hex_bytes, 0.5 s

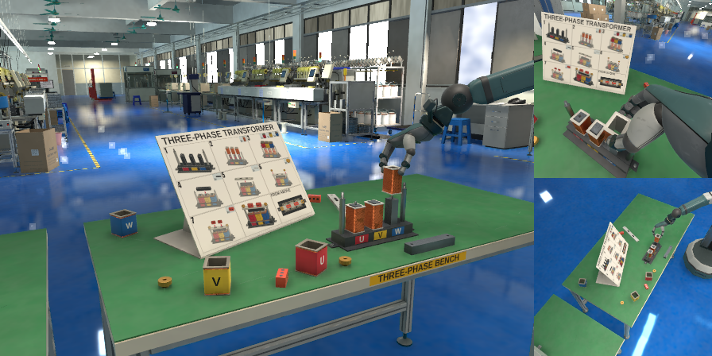R 326 239 1104, -37 85 -39, -57 12 81, 35, tips 15 18 124, 21 68 125, 4 68 126. Base. Camera 416, 0 23 97, 100 1 0

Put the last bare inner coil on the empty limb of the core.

77081F8CC80A7E7806C83800800800800800800800800800800800800
